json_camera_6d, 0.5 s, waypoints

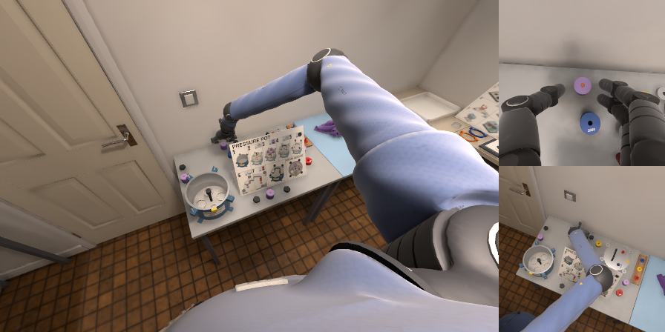R -166 -167 1180, -22 14 96, 92 -30 26, 58, tips 0 -41 177, 15 39 178, -15 40 178. Base. Head -19 50. Camera 905, 0 -63 -77
{"arm": {"position": [-0.166, -0.167, 1.180], "rotation": [-0.331, -0.942, 0.065, 0.917, -0.304, 0.260], "gripper": 0.058, "thumb": [0.000, -0.041, 0.177], "index": [0.015, 0.039, 0.178], "middle": [-0.015, 0.040, 0.178]}, "base": [0.000, 0.000, 0.000], "head": [-0.331, 0.878]}

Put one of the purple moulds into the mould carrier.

{"arm": {"position": [-0.173, -0.144, 1.237], "rotation": [-0.330, -0.942, 0.065, 0.917, -0.303, 0.259], "gripper": 0.058, "thumb": [0.000, -0.041, 0.177], "index": [0.015, 0.039, 0.178], "middle": [-0.015, 0.040, 0.178]}, "base": [0.000, 0.000, 0.000], "head": [-0.330, 0.878]}
